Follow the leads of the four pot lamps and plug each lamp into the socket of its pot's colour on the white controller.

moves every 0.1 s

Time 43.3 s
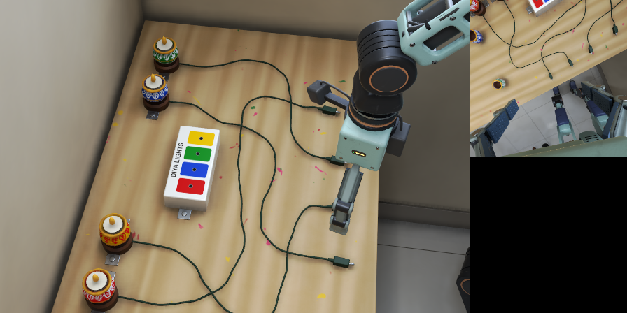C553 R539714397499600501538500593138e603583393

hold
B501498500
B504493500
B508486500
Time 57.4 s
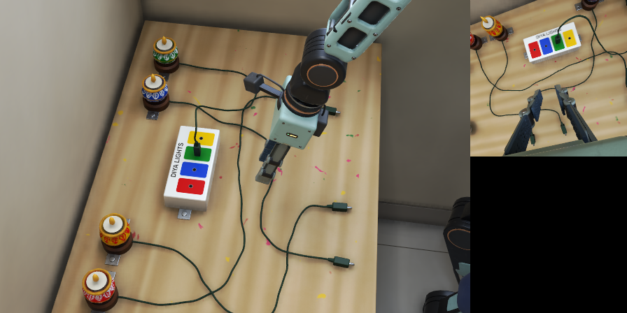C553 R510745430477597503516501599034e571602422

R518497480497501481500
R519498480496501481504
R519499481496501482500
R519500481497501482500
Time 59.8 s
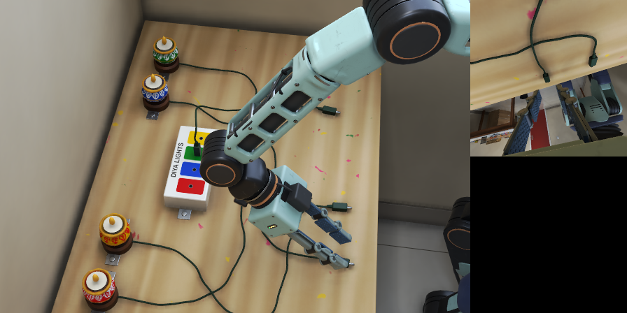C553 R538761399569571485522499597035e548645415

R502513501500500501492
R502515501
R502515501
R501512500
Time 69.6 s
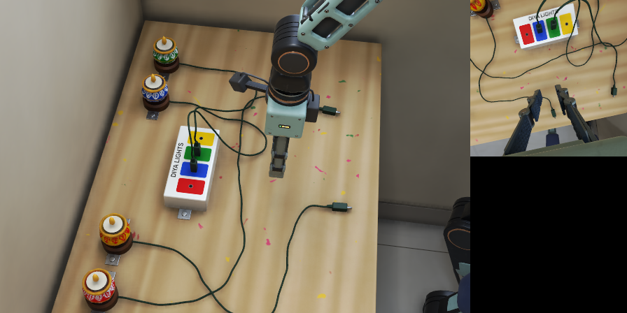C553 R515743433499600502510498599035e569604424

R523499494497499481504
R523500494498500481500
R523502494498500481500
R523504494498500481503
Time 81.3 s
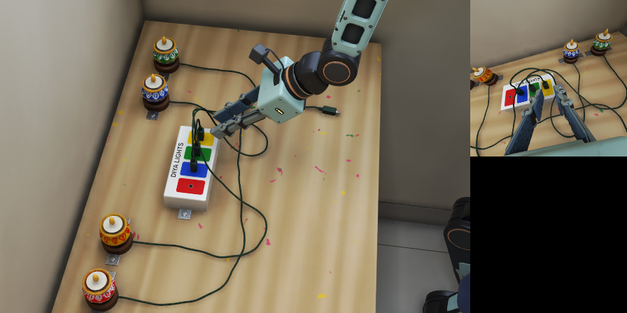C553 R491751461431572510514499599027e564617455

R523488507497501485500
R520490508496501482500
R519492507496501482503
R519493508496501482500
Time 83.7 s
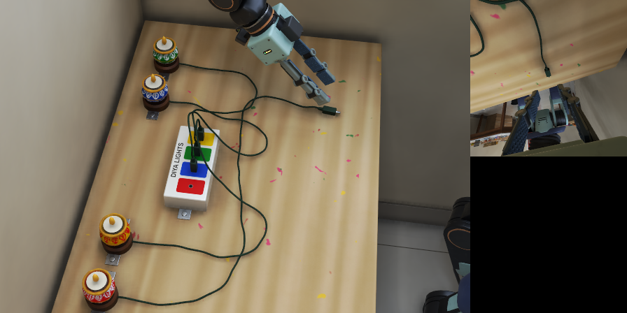C553 R539755486567572482526500597045e555653466

R503517502500500498500
R501509501
hold
hold
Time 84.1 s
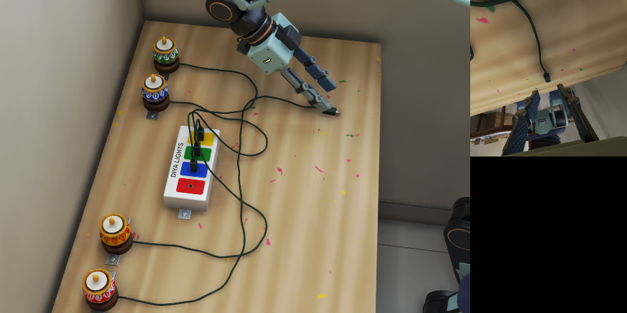C553 R539760487568571482526499596045e555659467

R500500500500500501496
R501503500
R502505500500500500490
R504510501
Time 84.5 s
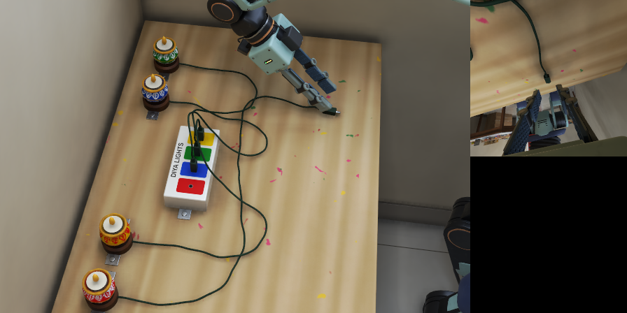C553 R540761487568571482526499597035e555659467

R505513501500500500492
R504515501
R502515500
R501512500
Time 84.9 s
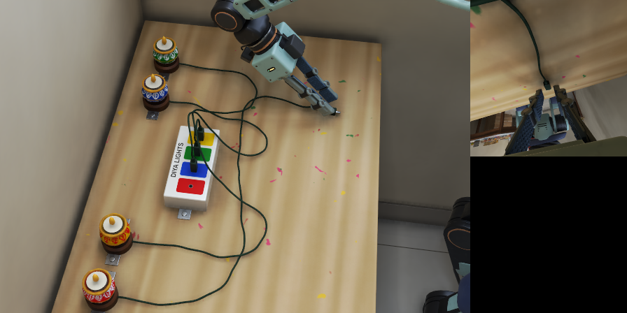C553 R541767487568571482526499597027e555663467

R500508500
hold
hold
R499500500500499500473
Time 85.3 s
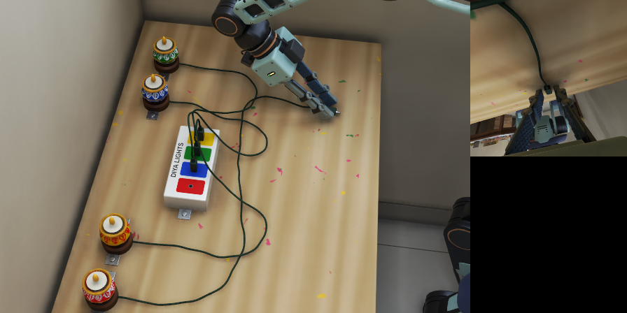C553 R541769487568571482526499597027e555665467

R500500500
R500500500500500500500
hold
hold
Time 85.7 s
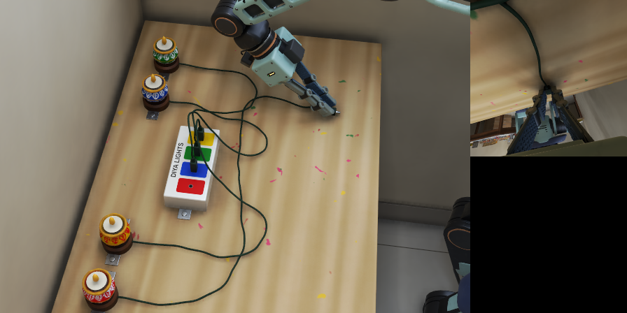C553 R541769487568571482526499597013e555665467

hold
hold
hold
R500493500
R498485498
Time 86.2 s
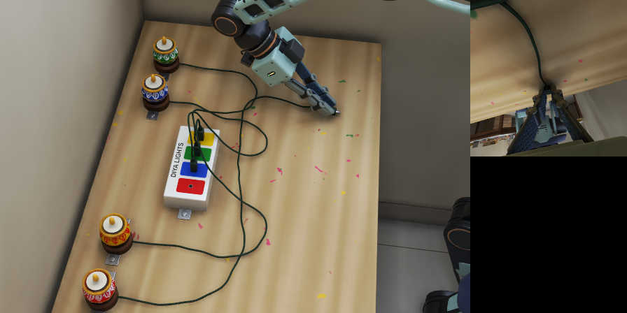C553 R541768487568571482526499597013e555664467

R494477492501500504500
R490473486502499507500
R487474482503499512500
R485480480503499515500
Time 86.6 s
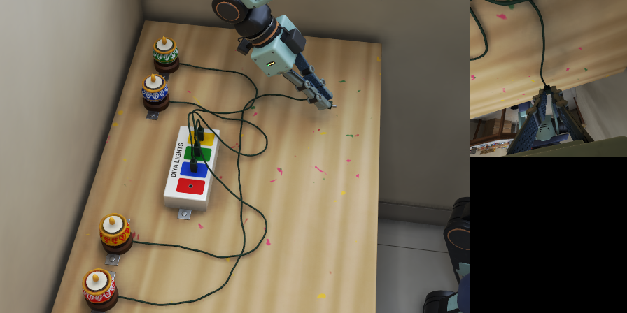C553 R537758482560579485525499597013e555646464

R485484480503499517500
R484487480503499518500
R483488479503499518500
R482490478503499517500
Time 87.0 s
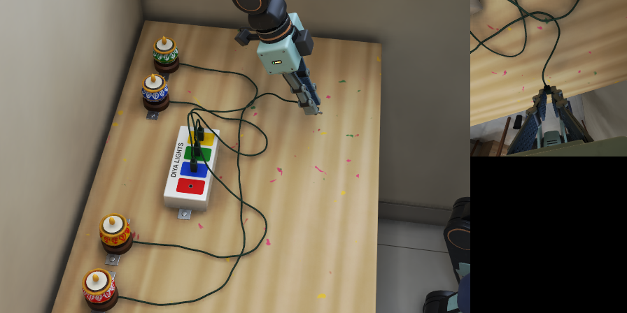C553 R531752473537592490523501597013e561624458

R481491478504499517500
R481492478504499518500
R481493478503499518500
R481495479503499517500
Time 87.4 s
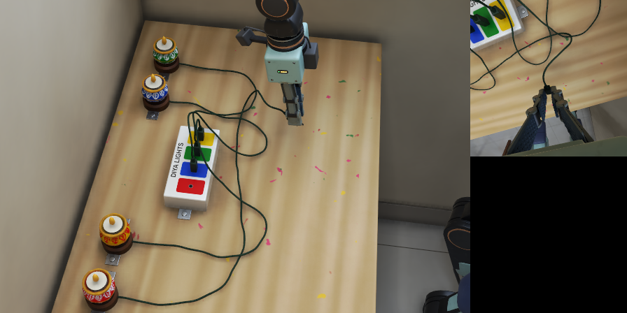C553 R523749463512599496521501598013e567611452

R480496479504499518500
R480496479504499518500
R480496479503499518500
R479498479503498518500
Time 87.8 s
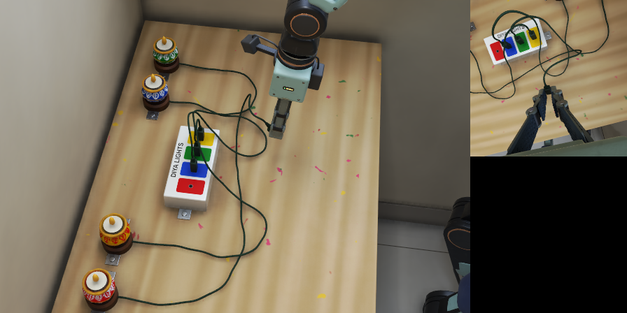C553 R514747454485599501519501598013e571604445

R479499480504498517500
R478499480504499518500
R477500480504499518500
R477501481504499518500
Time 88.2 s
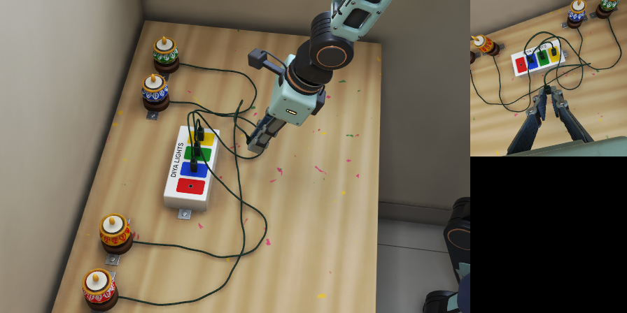C553 R504747445460592506516501599013e570604435

R476502481504499518500
R476503481504499518500
R474505482504499518500
R471507483504499517500
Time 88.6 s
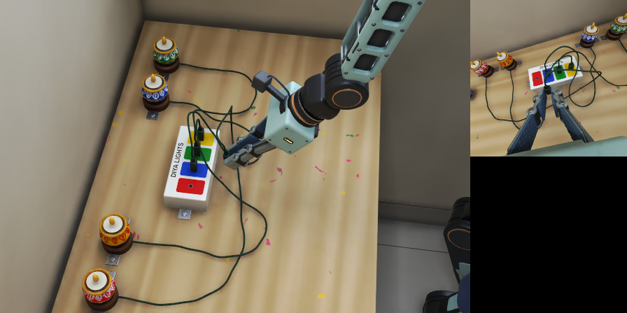C553 R494748437437577510514499599013e564610423

R467510485503499512500
R468513488501499506500
R474512493
R483509498
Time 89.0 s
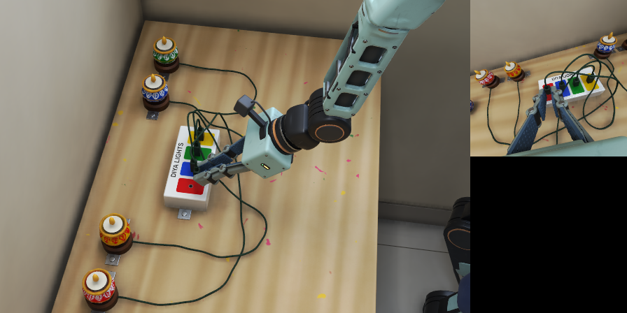C553 R481753432429569511513498599013e557621417

R492504500
R498501500
hold
hold
R500501500
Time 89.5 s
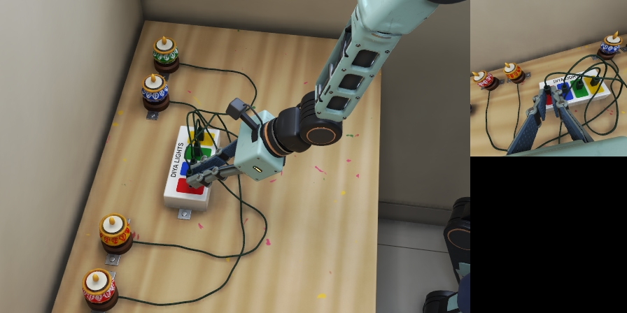C553 R479754432429569511513498599013e556622417

R500502501
R500503501
R500504500
R500504500
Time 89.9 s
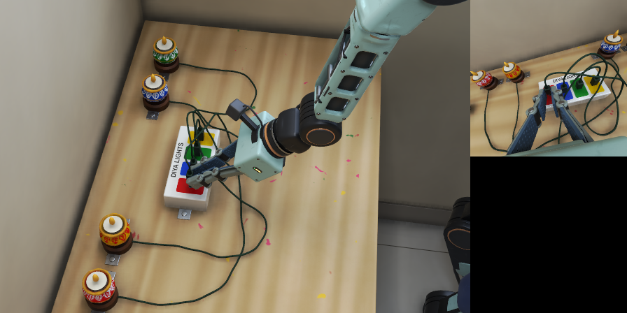C553 R479755432429569511513498599013e555624417

R500503500
R500503500
R500505500
R500507500499500499500
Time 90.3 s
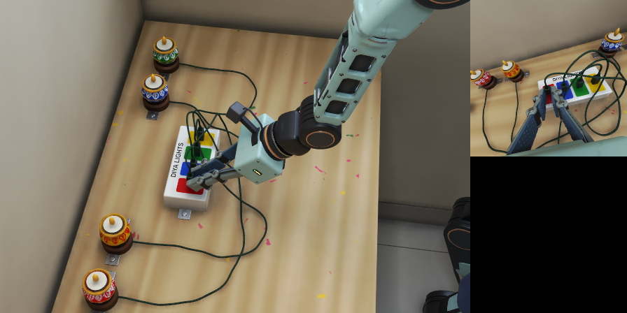C553 R479757432429569511513498599013e555625417

R501509500
R502512500500500498500
R502514500
R503517500500500497500
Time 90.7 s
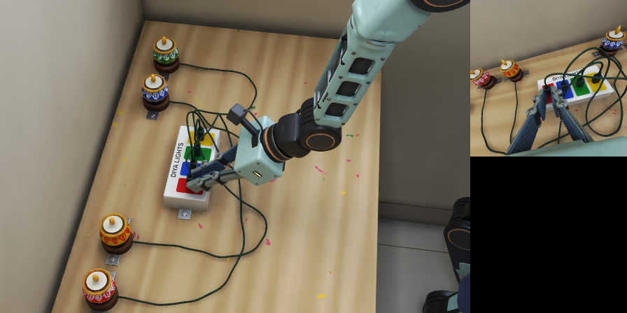C553 R478758432428569510513499599013e554627417

R503518500
R503516500
hold
hold
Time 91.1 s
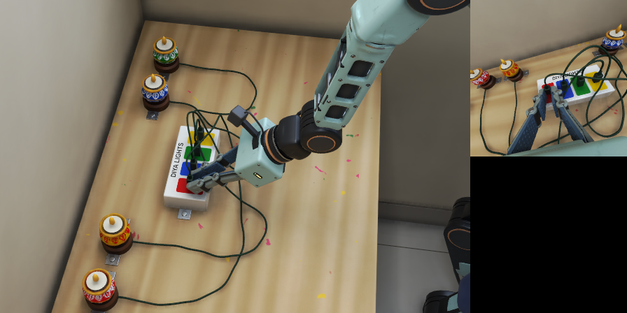C553 R478759432428568510513499599013e553628418

R503512500
R502507500
R501502500500500497500
R500498500500500498500
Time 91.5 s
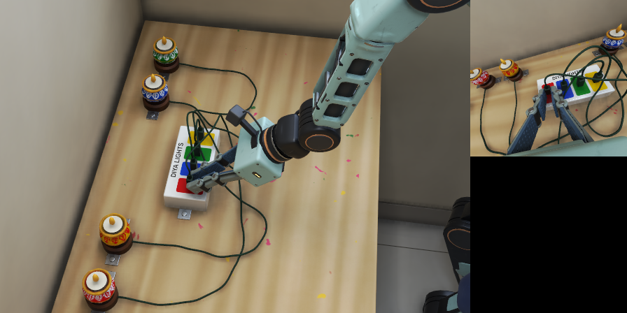C553 R478759432429570510513499599013e554627418

R500497500
R500497500500500500500
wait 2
R500499500500500500500
hold
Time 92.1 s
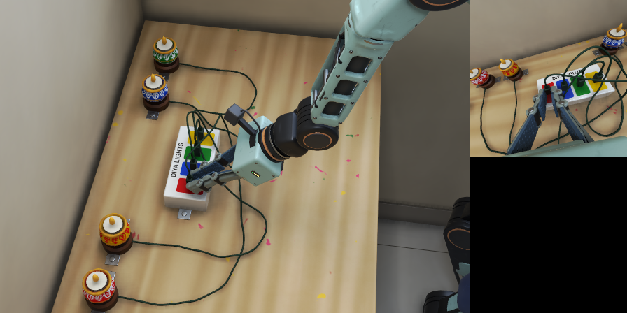C553 R478759432430570510513499599013e554626418

hold
hold
R500500500
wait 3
R500500500500500500514
hold
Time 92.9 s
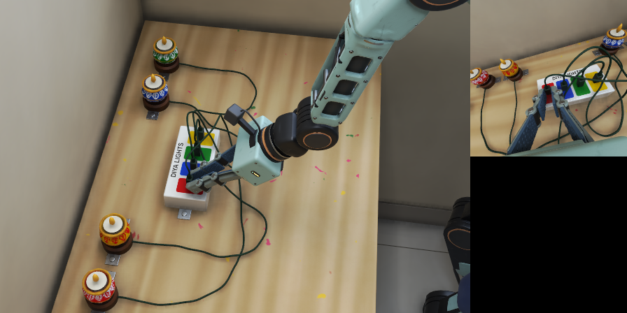C553 R478758432430570510513499599018e554626418

hold
hold
hold
R504496499
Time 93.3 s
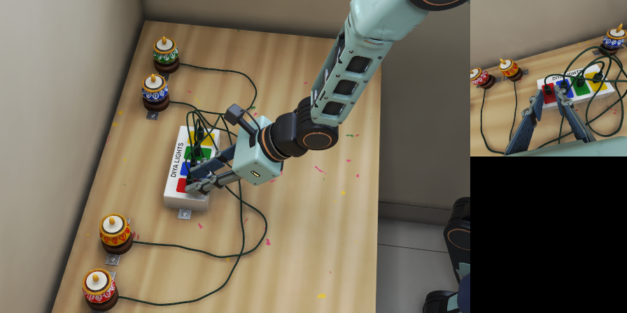C553 R478758432430570510513499599027e554626418

R509490499501500501500
R515482498
R521476497500500500514
R527468496
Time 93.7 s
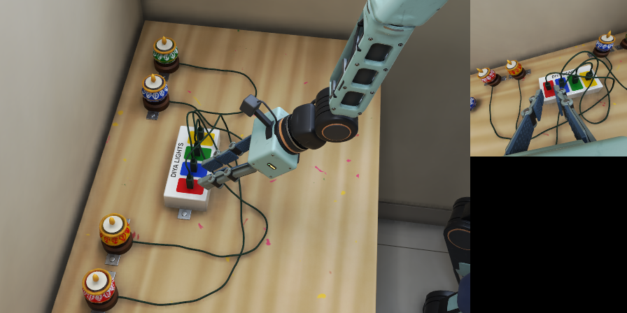C553 R486750431429570510513499599029e558619417

R530462495500500500527
R528461495
R524465497500500500514
R517472498
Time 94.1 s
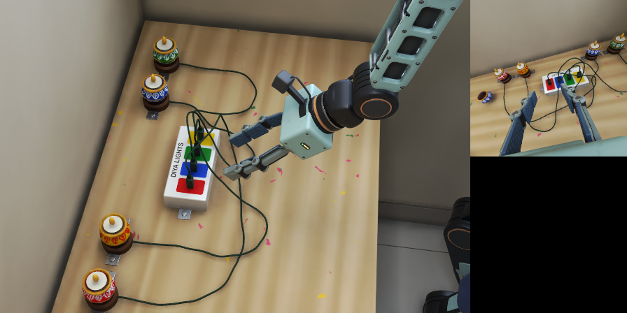C553 R497734429429570510513499599060e571603416

R511479499
R506488499
hold
hold
